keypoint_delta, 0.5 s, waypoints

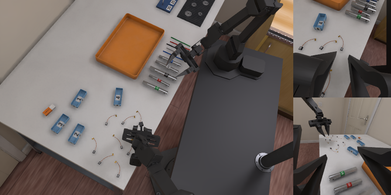R 208 1065 658, -75 24 -62, -65 -38 65, 66. L 71 1135 396, 1 76 65, 98 12 -16, 26. Camera 1226, 8 90 43, 100 -8 0

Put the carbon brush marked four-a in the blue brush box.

R500499500500501500500500500 L476550537546486497539496510
